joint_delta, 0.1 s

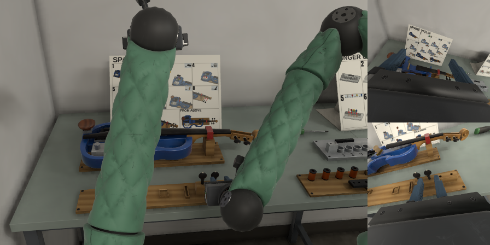R joints 95 -8 -125 105 -138 109 144, 659 182 935, 86 -35 -37, -38 -92 0, 27. L joints 39 38 -9 123 -132 75 16, 805 292 1282, 85 -39 -36, -40 -92 6, 110. Torso joints 741. Base. Camera 76 621 1503, 77 -43 -47, -48 -88 1

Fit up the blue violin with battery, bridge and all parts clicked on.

R499501497491496492494500 L500500500501500500500500 B500500500
